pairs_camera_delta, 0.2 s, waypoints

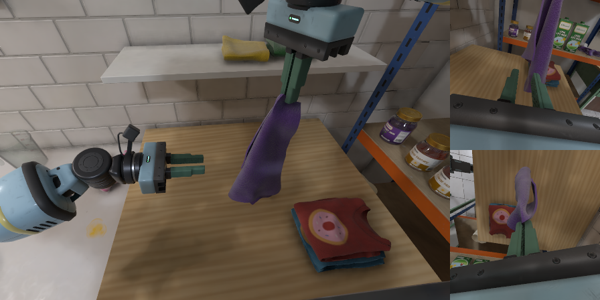R 106 -93 324, 1 71 71, -50 -61 61, 2. L -60 33 453, 98 -3 21, 17 70 -69, 23. Base. Head -6 45. Camera 1393, 0 -71 -70

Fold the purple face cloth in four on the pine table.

R: position x=-1 y=+0 z=+0 rotation rx=+0.0 ry=-0.1 rz=-0.1 grip=-1 | L: position x=-1 y=+0 z=+0 rotation rx=+0.1 ry=+0.0 rz=-0.1 | base forward=+0 left=+0 turn_left=+0.0
